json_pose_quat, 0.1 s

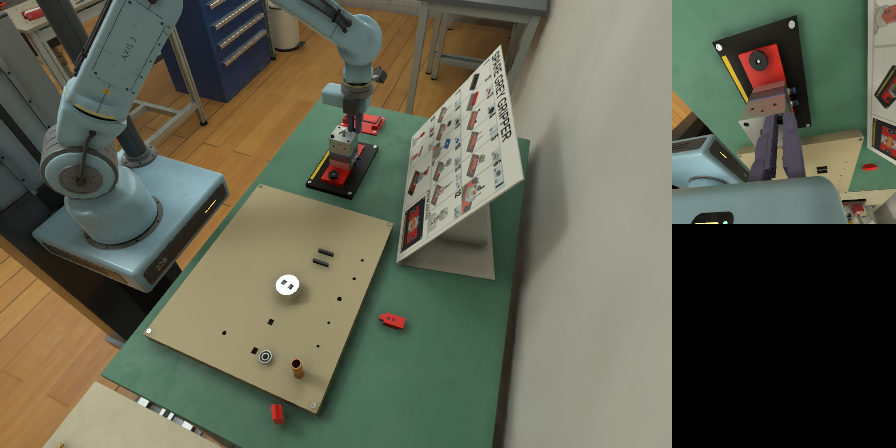R 474 370 93, 0 0 -100, 100 -2 0, 7. Base. Camera 712 -303 602, -26 58 -77, 92 38 -2
{"arm": {"position": [0.474, 0.370, 0.093], "rotation": [0.000, -0.716, -0.698, 0.000], "gripper": 0.007}, "base": [0.000, 0.000, 0.000]}

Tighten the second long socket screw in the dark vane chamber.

{"arm": {"position": [0.474, 0.369, 0.097], "rotation": [0.000, -0.852, -0.523, 0.000], "gripper": 0.000}}
